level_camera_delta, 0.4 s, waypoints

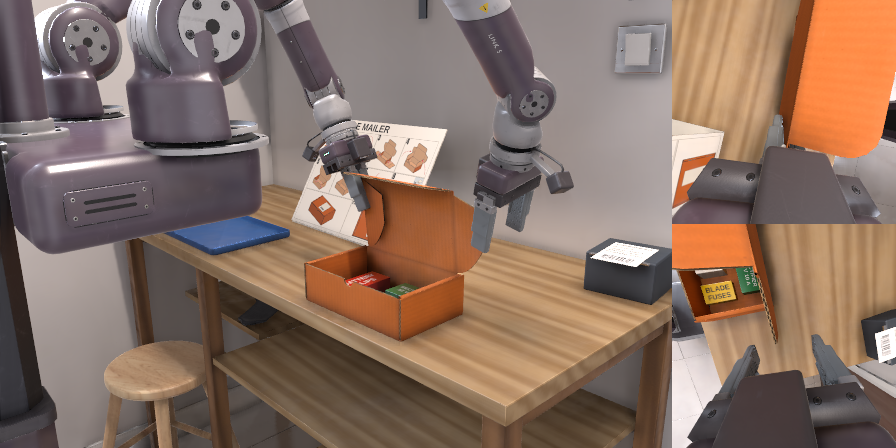R 241 266 902, -4 95 32, 76 -18 62, 76. L 48 267 1118, 32 91 -28, -75 6 -66, 7. Base. Camera 428, -1 26 96, 100 3 0

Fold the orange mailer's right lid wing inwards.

R540486518484504475500 L500501499500500500493 B500500500
